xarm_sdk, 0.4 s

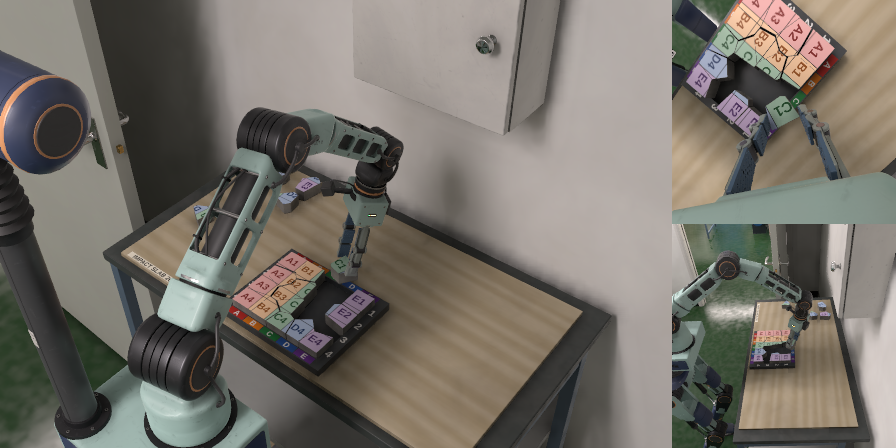R 561 106 929, -21 15 -97, 57 82 0, 50. Base. Camera -397 -698 2094, 57 50 -65, 64 -77 -3
arm.set_servo_cartesian([561.2, 105.6, 929.0, 180.0, -14.9, 145.0])
arm.set_gripper_position(310)
base.move(0.0, 0.0, 0.0)

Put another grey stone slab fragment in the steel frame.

arm.set_servo_cartesian([538.2, 129.9, 926.4, 180.0, -15.2, 165.0])
arm.set_gripper_position(275)
